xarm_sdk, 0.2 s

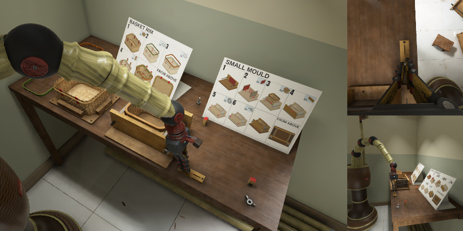R 781 -170 27, 16 -24 -96, -83 -56 0, 2. Base. Camera 474 -556 869, 34 57 -75, 89 -45 6
arm.set_servo_cartesian([781.3, -169.8, 27.5, 179.9, -16.9, -56.1])
arm.set_gripper_position(12)
base.move(0.0, 0.0, 0.0)

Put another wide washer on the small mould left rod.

arm.set_servo_cartesian([781.2, -169.7, 46.1, 179.9, -16.9, -56.1])
arm.set_gripper_position(0)
